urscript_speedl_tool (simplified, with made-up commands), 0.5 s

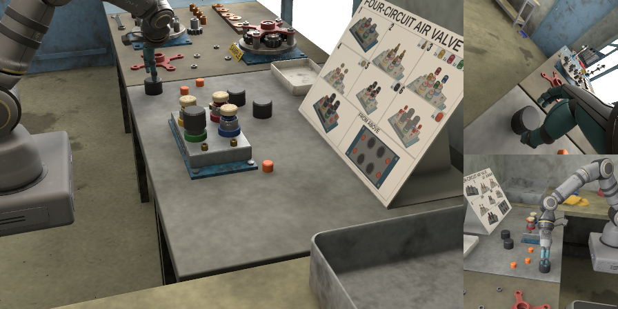R -219 508 1351, 0 100 -1, -26 1 96, 58, tips 13 4 104, 20 74 105, 5 75 105. Base. Camera 562, -1 49 87, 100 2 0

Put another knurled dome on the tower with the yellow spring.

speedl(in_tool([0.001, 0.000, 0.031, 0.00, 0.00, 0.00]), a=5)
rq_move(130)
set_thumb([0.000, 0.016, 0.000])
set_index([0.000, -0.018, 0.000])
set_middle([0.000, -0.016, 0.000])
set_base([0.000, 0.000, 0.000])
